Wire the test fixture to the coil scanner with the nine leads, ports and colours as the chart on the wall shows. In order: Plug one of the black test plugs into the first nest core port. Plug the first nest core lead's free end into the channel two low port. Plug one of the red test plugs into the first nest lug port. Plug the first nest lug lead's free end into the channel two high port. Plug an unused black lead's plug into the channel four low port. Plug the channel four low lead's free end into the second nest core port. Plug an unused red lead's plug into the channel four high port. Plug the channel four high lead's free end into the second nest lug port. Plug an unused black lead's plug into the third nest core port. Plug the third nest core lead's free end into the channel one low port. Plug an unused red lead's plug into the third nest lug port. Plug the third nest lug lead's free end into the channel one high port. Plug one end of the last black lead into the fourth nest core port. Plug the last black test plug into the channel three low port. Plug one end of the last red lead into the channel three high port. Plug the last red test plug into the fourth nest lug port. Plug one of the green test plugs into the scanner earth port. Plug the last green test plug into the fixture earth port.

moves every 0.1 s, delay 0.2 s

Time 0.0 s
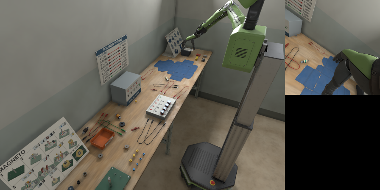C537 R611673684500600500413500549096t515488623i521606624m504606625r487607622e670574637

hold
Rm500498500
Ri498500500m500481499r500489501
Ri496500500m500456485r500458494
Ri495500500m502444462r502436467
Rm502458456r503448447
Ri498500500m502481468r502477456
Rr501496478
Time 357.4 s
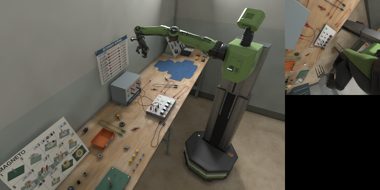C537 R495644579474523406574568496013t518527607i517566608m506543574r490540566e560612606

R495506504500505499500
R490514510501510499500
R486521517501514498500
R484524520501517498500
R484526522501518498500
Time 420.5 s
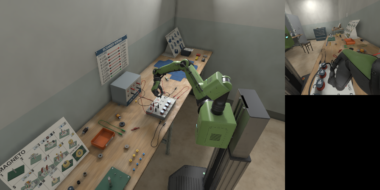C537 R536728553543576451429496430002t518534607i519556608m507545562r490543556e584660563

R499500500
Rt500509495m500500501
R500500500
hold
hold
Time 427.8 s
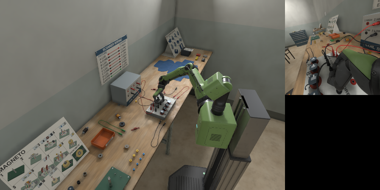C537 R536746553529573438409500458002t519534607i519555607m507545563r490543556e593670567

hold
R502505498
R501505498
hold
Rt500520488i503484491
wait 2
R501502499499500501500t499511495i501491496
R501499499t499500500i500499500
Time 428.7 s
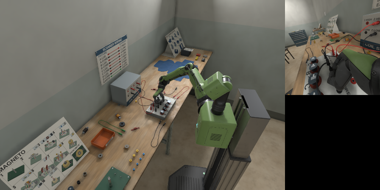C537 R536746553529573437409501459002t519534607i519556607m507545563r490543556e594670567

R501499499t500498500i500501500
R501499499499500500500t501497500i500503500
Rt501495500i500504499
Rt500495501i499507500m500499503r500499502
Rt499498499i499506500m500499507r500498506
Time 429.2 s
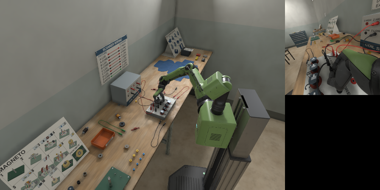C537 R537746553528572436409499459006t519531607i519558607m507545563r490543556e594671567

R499499501t499499500i499506501m500498507r500497507
R496493508502501500500t498499499m500499507r500498506
R493485517503501501500t499499500m499500505r500499504
R490477524504502501500i500501500r500500503
R487472530506504502500
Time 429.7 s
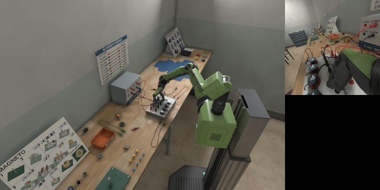C537 R535742556527573438408500460012t518527606i518566608m507543572r490540564e594669567

R486470533507506503500m500500501
R488471534507507505500
R490474536507508508500
R492479537507510509500
R497486536506511510500
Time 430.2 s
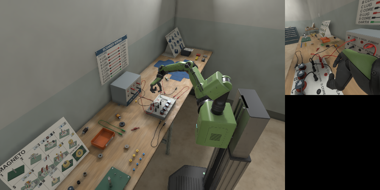C537 R528727575513583445404496471013t518527606i518566608m506543574r490540566e593665566

R501492533505510510500
R505499526503509510500
R507505519501508509500
R507508513500506507500
R506509508500504506500
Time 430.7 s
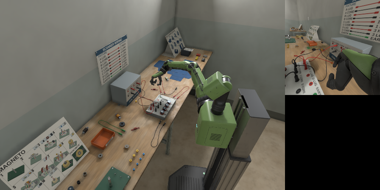C537 R527724591488586451403480488013t518527606i518566608m506543574r490540566e601670568

R503505503
R501502501500501501500
hold
R500500499
R500499499
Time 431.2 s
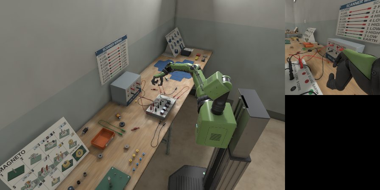C537 R529727594481585451404474492013t518527606i518566608m506543574r490540566e604674568

R500496499e500496500
R500489500500500500500e500490500
R500482499e500484500
R500477499e499479500
R500472499e499476500
R500474499e499476500
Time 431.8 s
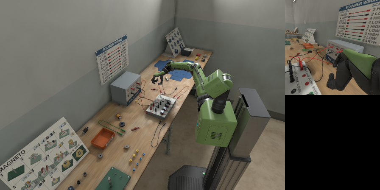C537 R529721593482585451404474491013t518527606i518566608m506543574r490540566e603667568

R501476499e500478500
R501478499e500478500
R500478499e500478500
R500477499e500478500
R500477499e500478500
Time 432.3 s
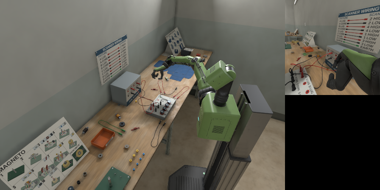C537 R529707594482585450404474491013t518527606i518566608m506543574r490540566e603654568

R501479499e500479500
R501483499e501480500
R500490499e501487500
hold
hold
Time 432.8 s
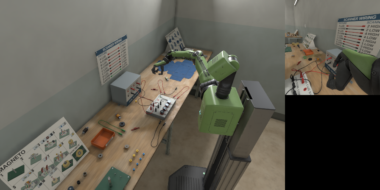C537 R529696593482585451404474491013t518527606i518566608m506543574r490540566e604643568

R500499501
hold
hold
B500500497
B500500485
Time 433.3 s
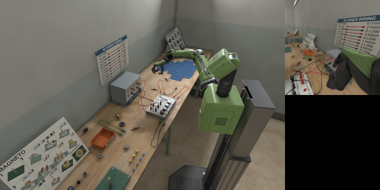C537 R529696593482585451404474491013t518527606i518566608m506543574r490540566e604644568

B500500467
R502500501 B500500451
R503500501 B500500443
B500500442
B500500449
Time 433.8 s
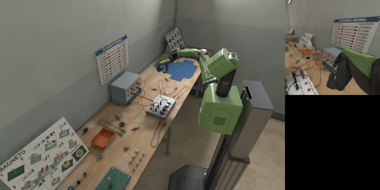C537 R546696602476585453403474502013t518527606i518566608m506543574r490540566e621644569

B500500462
B500500481
hold
R497500499
hold
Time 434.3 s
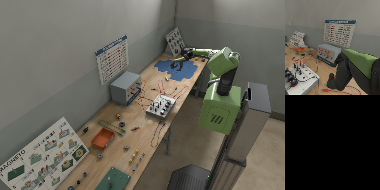C537 R571696611470585457405474516013t518527606i518566608m506543574r490540566e636644567

hold
R501499500
hold
hold
R493509500504501501500
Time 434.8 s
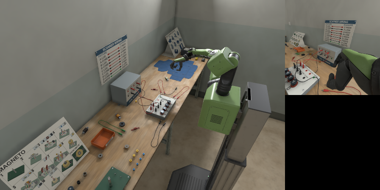C537 R569696610470585457405474515013t518527606i518566608m506543574r490540566e636644567

R487520501509502501500
R483528501513502501500
R480532501516502501500
R480534500517503500500
R482533499517503499500
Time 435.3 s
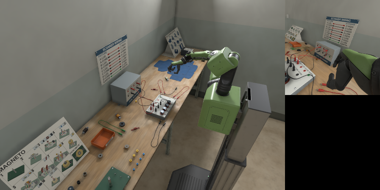C537 R562708611468591473405470513013t518527606i518566608m506543574r490540566e637646567

R485531498518503498500
R488528498518504498500
R491526498518504497500
R494524498517504496500
R497521500517505495500
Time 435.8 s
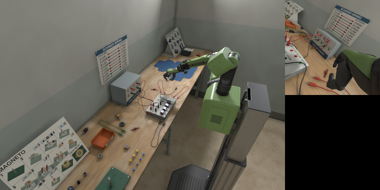C537 R555724611470595506405470509013t518527606i518566608m506543574r490540566e639649567

R500518501517506495500
R503515502516506494500
R507513503515507493500
R510511505515507492500
R512508507515508492500
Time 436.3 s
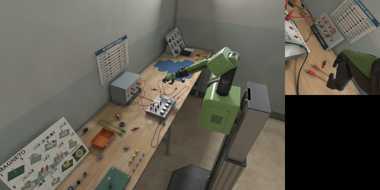C537 R556734613483591538403477511013t518527606i518566608m506543574r490540566e641652567

R514505508514509492500
R517503509513509492500
R519501510513510491500
R521499510512510491500
R523498510512511491500
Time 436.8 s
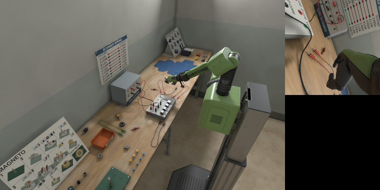C537 R566736619504579561403488523013t518527606i518566608m506543574r490540566e643655566

R525498511511511491500
R527502510509509492500
R526507510507508493500
R518513506503504496500
R507517501499500499500
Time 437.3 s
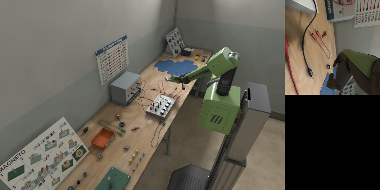C537 R580736625528564572408497538013t518527606i518566608m506543574r490540566e648663564

R499516498498498501500
R495513498499498501500
R496507499499498501500
hold
R499500500
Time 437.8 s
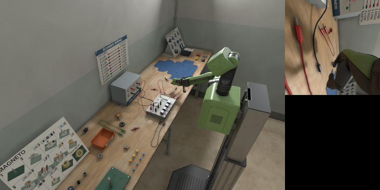C537 R581744625526566571407498537013t518527606i518566608m506543574r490540566e652678558

hold
hold
R501504500501503499500
R501510500501505499500
R499515498499504499500
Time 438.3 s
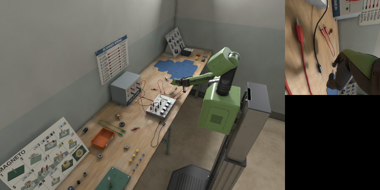C537 R581745625527565571408498538013t518527606i518566608m506543574r490540566e652681557

R498518498498503499500
R498517498
R498514499498500500500
R499508500499500500500
hold
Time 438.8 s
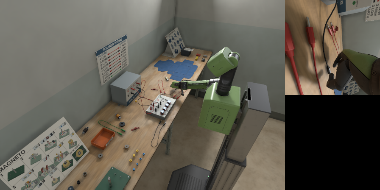C537 R581754624532567567409500542013t518527606i518566608m506543574r490540566e650695551

hold
hold
R500502499
R500504499
R500505500499500501500
R500505500
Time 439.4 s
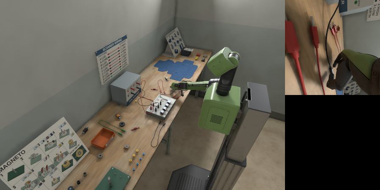C537 R581755624532567567409501543013t518527606i518566608m506543574r490540566e649697550

R500504500
R500505500
R500500500
hold
hold
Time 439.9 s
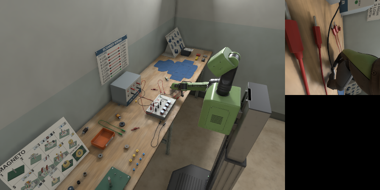C537 R581756624531568566409500542012t517528606i517567607m506543574r490540566e649698550

hold
hold
Ri499501500
Rt501505500i500495500
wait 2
Ri501495500
Ri500495500
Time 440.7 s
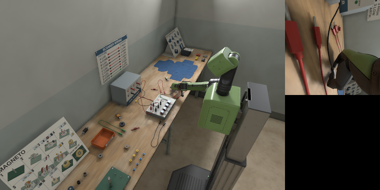C537 R581756624531568566409500543007t517531606i518563608m506543574r490540566e649697550

Rt500501500
Rt500503500i501495500
Ri501495500
Rt500504500i501495500
Rt501504498i501495497m500500499
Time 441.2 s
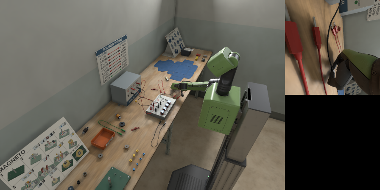C537 R581756624531568567409500542002t517534606i518558608m506543574r490540566e649697550

Rt501511493i502489492m500500497r500500497
Rt503517489i504483488
Rm500500497r500500497
R501496500501500499500t503519489i504482489m500500497r500500497
R501483500503499497500m500500497
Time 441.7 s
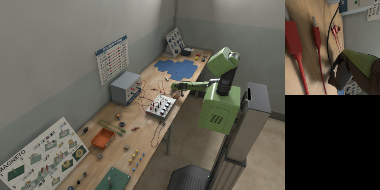C537 R581756624531568567409500542001t517535606i518557608m506543571r490540563e649697550

R500472500505497494500t501516491i503485491m500500497r500500497
R500472499507495489500t501512493i502489493m500500497r500501497
R500478498507493485500t501509495i502492495m500500497
R500484499507493484500m500500497r500501497
R501487499506493483500m500500497
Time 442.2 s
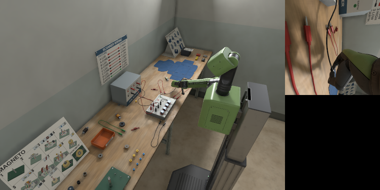C537 R581745624535558574408508538001t518534607i518557608m506544567r490541559e651688555

R501488499506493483500
R500487499506494483500m500501498r500501499
R499486499506494483500
R499486498505494483500
R500485499505494482500
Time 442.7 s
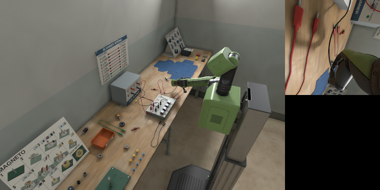C537 R582737624539536584410533528001t518535606i520557608m506544563r490542556e650688555

R499483499505494483500
R498481499505494483500
R498480499505495482500
R498479499505495482500
R497478498505495482500
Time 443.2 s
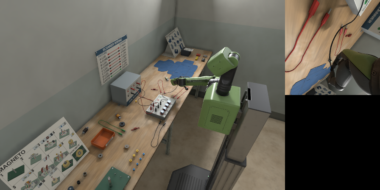C537 R581727624538514592422559523001t518535606i520557608m506545562r490542556e648689556

R497476497505495482500
R496475496504495482500
R494471496504495482500
R493469494504495482500
R491466492504495482500
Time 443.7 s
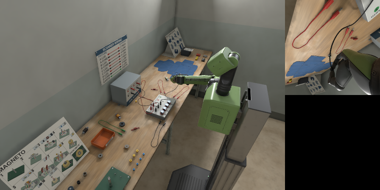C537 R579714622530494595444580522001t518535606i520557608m506545562r490542556e645689557

R488462490504494483500
R485459487504493484500
R482457484503492486500t501510495i500491495r500501500
R479457481503491489500
R475459478503489493500t502512493i502489493
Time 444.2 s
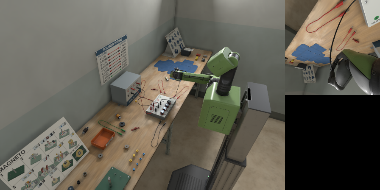C537 R571694617514480597469592523001t518535606i520557608m506545562r490542556e637692558

R472462475503488496500t502514492i503487492
R469465473502486499500m500501500
R467471471502485502500t502511494i498489493
R465475470502485504500t502509495i501490494r500500499
R463479469501484506500i502492495
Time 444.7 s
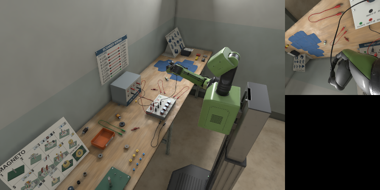C537 R554673603489476596471594520001t518535606i518557608m506545562r490543556e620700556

R461482468500484508500
R460486467499485508500t501509495
R459489467498485509500
R459493466496486509500
R459498465494487509500
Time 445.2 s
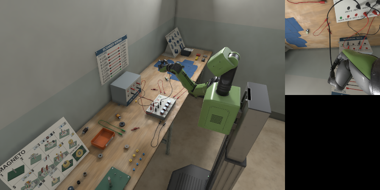C537 R533663585465474590455589509001t518535606i519557608m506545562r490543555e596710545

R458504466491488508500
R458512467489489506500
R460520468487491503500
R464527471485493500500
R468533474484495498500
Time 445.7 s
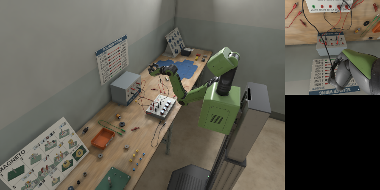C537 R510666567449482584444581483001t518535606i519557608m506545562r490543555e576716525

R472539477484497495500
R476544481484498493500
R480548485484500491500i501491495r500500501
R485550489485502490500i501492495
R489551492486503489500t501511494i501490494
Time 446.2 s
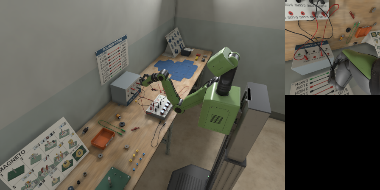C537 R494687555443511581452576456001t518535606i519557608m506545562r490543555e569719511

R492552495488504489500
R492552497489504489500
R489551501491504489500t502513493i503488493
R484545505493503491500t502515492i503487492
R479534509496502495500t502517490i503485490
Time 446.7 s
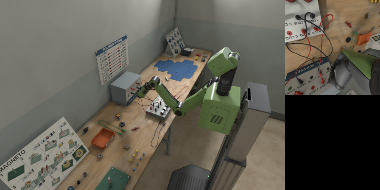C537 R489717552454542579464572441002t518535606i518557608m506545562r490543556e569720507

R478523510498501498500t502519489i504482488
R481514509500500499500t502520488i504481487
R486507506
R493502502
R498500499500500500500t502517490i503484489
